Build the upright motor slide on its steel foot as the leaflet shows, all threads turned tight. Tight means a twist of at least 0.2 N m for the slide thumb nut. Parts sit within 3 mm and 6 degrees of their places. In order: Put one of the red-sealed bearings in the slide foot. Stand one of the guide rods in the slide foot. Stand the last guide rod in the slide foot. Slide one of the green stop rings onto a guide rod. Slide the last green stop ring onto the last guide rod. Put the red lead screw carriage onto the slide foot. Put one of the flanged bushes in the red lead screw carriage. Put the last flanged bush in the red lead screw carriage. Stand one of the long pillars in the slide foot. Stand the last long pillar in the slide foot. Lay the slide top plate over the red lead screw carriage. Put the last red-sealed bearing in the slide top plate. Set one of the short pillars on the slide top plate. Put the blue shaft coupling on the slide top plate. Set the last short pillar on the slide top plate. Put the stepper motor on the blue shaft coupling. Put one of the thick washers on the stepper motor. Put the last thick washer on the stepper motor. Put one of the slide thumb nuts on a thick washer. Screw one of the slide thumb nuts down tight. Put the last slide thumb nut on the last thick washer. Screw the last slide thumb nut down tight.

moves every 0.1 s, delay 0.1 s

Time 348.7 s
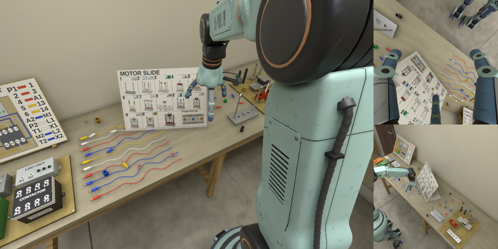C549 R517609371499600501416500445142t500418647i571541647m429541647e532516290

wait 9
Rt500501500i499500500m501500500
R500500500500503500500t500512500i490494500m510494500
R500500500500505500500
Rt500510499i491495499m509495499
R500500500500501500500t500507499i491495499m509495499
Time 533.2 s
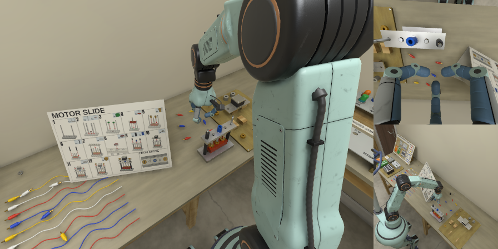C549 R512627368500600500401500488025t500479632i518510632m482510632e527519295

B501464500
B501464500
B500465501
B500466501
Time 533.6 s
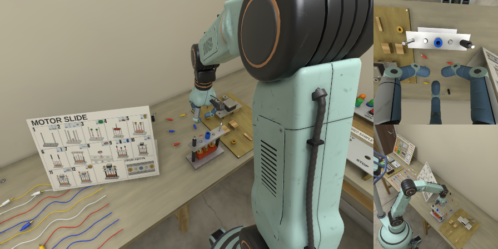C549 R512627368500600500401500488025t500479632i518510632m482510632e527519295

B500469500
B500472500
B500475500
B500480500
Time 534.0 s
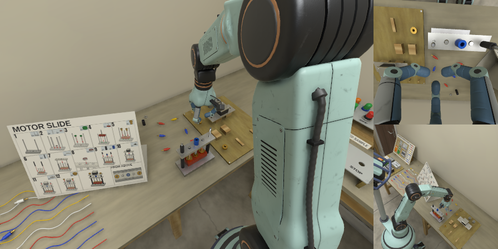C549 R512627368500600500401500488025t500479632i518510632m482510632e527519295

B500484500
B500489500
B500495500
B501497500
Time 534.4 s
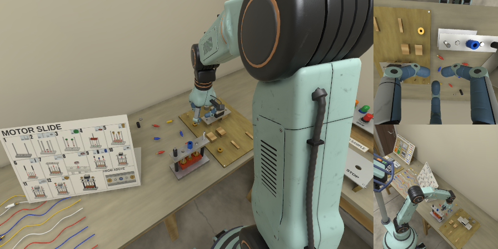C549 R512627368500600500401500488025t500479632i518510632m482510632e528519296

B504494500
B509487500
B515479500
B519473500
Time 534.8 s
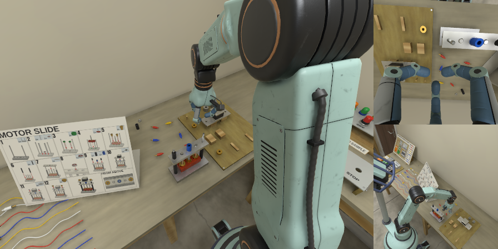C548 R512626369500600500401500488025t500479632i518510632m482510632e528519295

B521470500
B522468501
B523467501
B522468500
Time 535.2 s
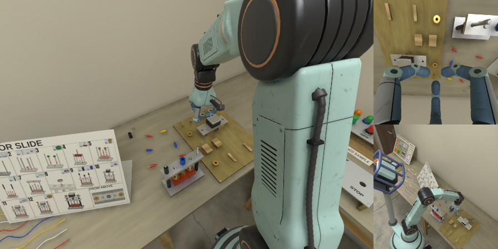C549 R512627368500600500401500488025t500479632i518510632m482510632e528519294

B520470500
B518474500
B514480500
B510486500
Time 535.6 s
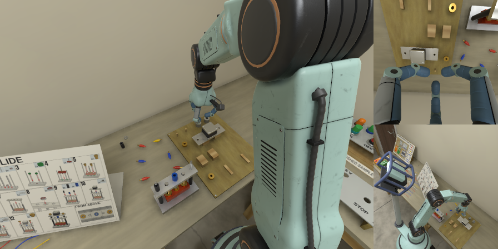C549 R512627368500600500401500488025t500479632i518510632m482510632e528519294

B505493500
hold
hold
hold
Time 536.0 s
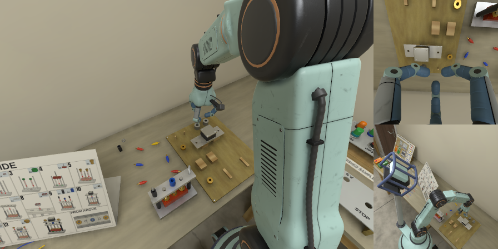C549 R512627368500600500401500488025t500479632i518510632m482510632e529519296

hold
hold
hold
hold
R492493500
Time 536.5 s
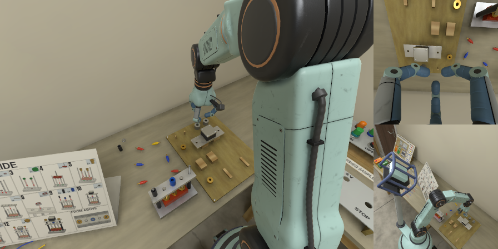C549 R512627368500600500401500488025t500479632i518510632m482510632e529519296

R482489500500499500500
R468499499
R457513498500498500500
R451519499500498500500
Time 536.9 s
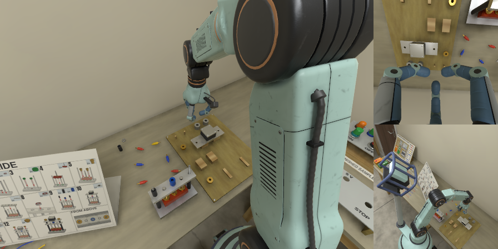C549 R504625368500600500401500488025t500479632i518510632m482510632e526520296

R451520499500498500500
R450520498500498501500
R451519498500498501500
R451519498500498501500
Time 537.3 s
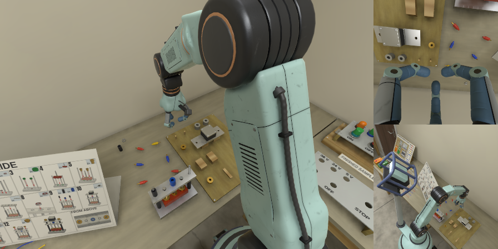C549 R483633367501600500401501484025t500479632i518510632m482510632e517525302

R451520498501498501500
R450520498501498501500
R451519499500498501500
R451519499500498501500
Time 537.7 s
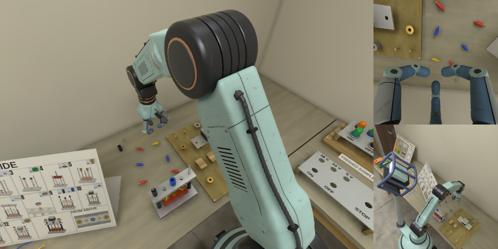C549 R461642366501600500402501482025t500479632i518510632m482510632e505534307

R452519499500498500500
R452519498500498500500
R451520498501498501500
R452521499501498501500
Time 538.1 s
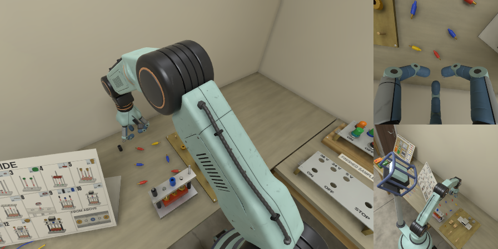C549 R439650365501600499402501478025t500479632i518510632m482510632e492546311

R455522499
R469525499500499501500
R484525500
R494516500
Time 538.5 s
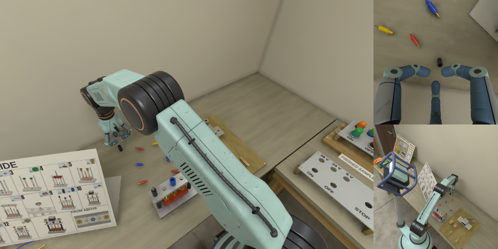C549 R421660364501600500403501476025t500479632i518510632m482510632e481562313

hold
hold
R501500501
hold
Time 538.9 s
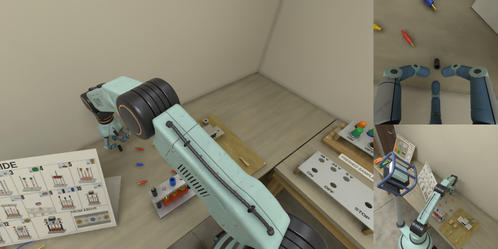C549 R419664364500600500403500476025t500479632i518510632m482510632e479565313

hold
R500508497
R500515495
R500519496
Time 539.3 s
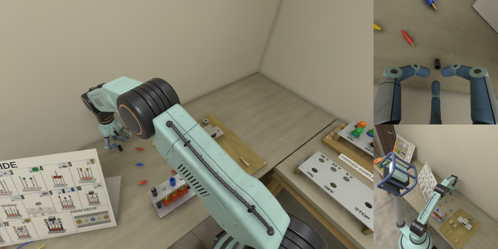C549 R419665364500600500403500476025t500479632i518510632m482510632e479565313

R500519498
R500516500
R500512500
R500506500
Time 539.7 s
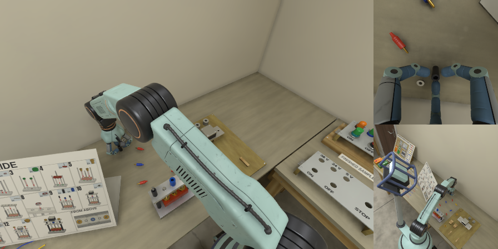C549 R420673363500600500403500476025t500479632i518510632m482510632e478569314

hold
hold
Rt500505500i496498500m504498500
hold
Rt500505500i496498500m504497500
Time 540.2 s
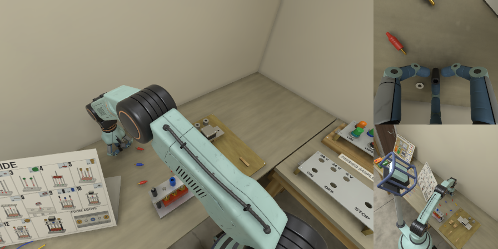C549 R419675363500600500403500476024t500480632i518510633m483510633e478570314

Rt500504500i496498500m504497500
Rt500504500i496498500m504497500
Rt500504500i496498500m504498500
Rt500500499i498499498m502499498
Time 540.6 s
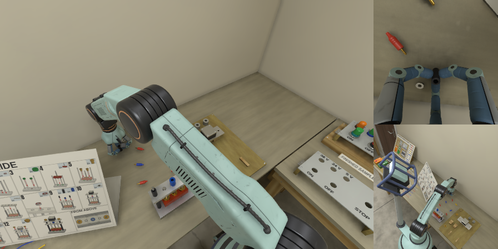C549 R419675363500600500403500476013t500486633i513507633m487507633e478570314

Rt500503497i494496495m506497495
Rt500506495i490494492m510494492
Rt500507495
R501494499
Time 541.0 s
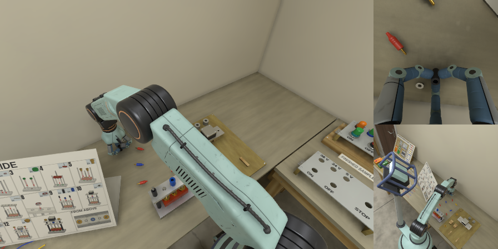C549 R420675363500600500403500476011t500486632i512506632m488506632e478570314

R503482498
R512473494
R524472486t500506496
R532472481
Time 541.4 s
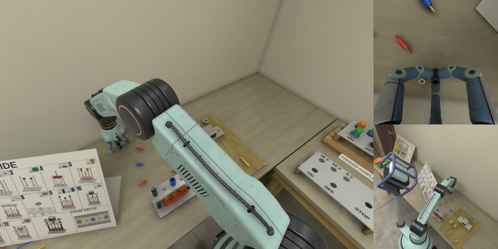C549 R422668362500600500403500476010t500487631i512506632m488506632e480563313

R537474479
R538476478
R538477477
R539477477
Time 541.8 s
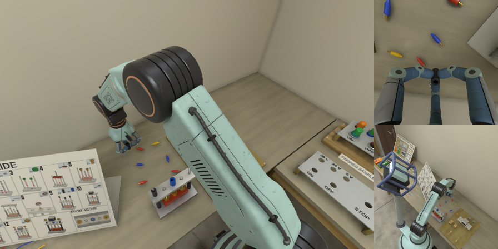C549 R437657353499600501403499476010t500487631i512506632m488506632e491544306

R540477478
R539477478
R538477478
R538477478
